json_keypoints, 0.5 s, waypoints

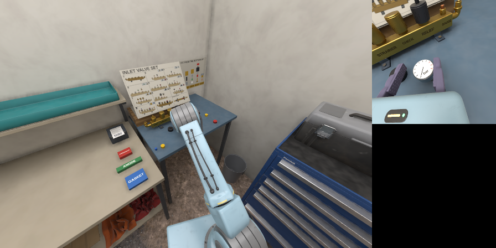R 751 3 880, 98 0 -22, 0 -100 1, 60. Head -13 38. Camera 24 165 1464, 76 -18 -62, -23 -97 0
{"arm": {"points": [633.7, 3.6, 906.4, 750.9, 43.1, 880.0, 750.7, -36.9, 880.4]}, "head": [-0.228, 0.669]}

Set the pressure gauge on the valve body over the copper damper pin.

{"arm": {"points": [635.0, 6.0, 883.0, 752.1, 42.0, 856.7, 752.2, -30.2, 857.0]}, "head": [-0.228, 0.666]}
